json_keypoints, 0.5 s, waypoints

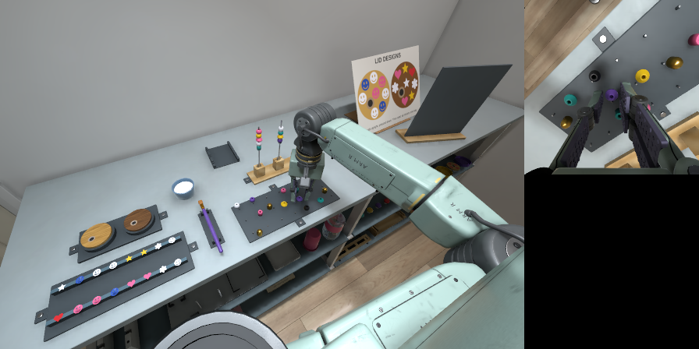R 538 -329 31, 0 0 -100, 64 77 0, 24. Base. Head -28 45. Camera 228 -38 524, 63 -33 -71, -46 -89 0
{"arm": {"points": [537.9, -328.7, 151.3, 524.1, -345.7, 31.3, 552.2, -312.1, 31.3]}, "base": [0.0, 0.0, 0.000], "head": [-0.482, 0.786]}

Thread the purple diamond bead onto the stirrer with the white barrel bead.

{"arm": {"points": [537.9, -328.7, 141.0, 527.7, -341.3, 21.0, 548.7, -316.2, 21.1]}, "base": [-0.1, -0.2, 0.000]}
